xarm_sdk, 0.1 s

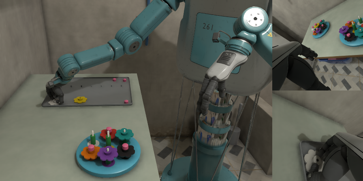R 527 -502 784, 0 0 -100, 7 -100 0, 10, tips 17 28 106, 18 62 108, 6 44 74. L 388 132 991, 0 0 -100, -100 0 0, 96, tips 15 12 123, 21 -106 124, 4 -106 125. Base. Camera 931 357 1290, -65 -61 -44, -69 72 2
right.set_servo_cartesian([527.5, -501.6, 783.8, 179.8, 0.0, 3.9])
right.set_gripper_position(91)
right.move_thumb(17.4, 27.8, 106.3)
right.move_index(17.8, 62.5, 107.6)
right.move_middle(6.5, 43.6, 74.3)
left.set_servo_cartesian([387.9, 131.8, 990.5, 180.0, 0.0, -89.9])
left.set_gripper_position(850)
left.move_thumb(15.2, 12.0, 123.1)
left.move_index(21.2, -105.7, 124.2)
left.move_middle(4.1, -106.2, 125.3)
base.move(0.0, 0.0, 0.0)

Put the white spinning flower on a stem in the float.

right.set_servo_cartesian([527.3, -501.7, 783.4, 179.8, 0.0, 3.9])
right.set_gripper_position(46)
right.move_thumb(17.4, 31.9, 104.3)
right.move_index(18.8, 59.0, 105.6)
right.move_middle(6.5, 43.6, 71.3)
left.set_servo_cartesian([388.0, 131.7, 990.5, 179.9, 0.0, -89.9])
base.move(0.0, -0.1, 0.0)
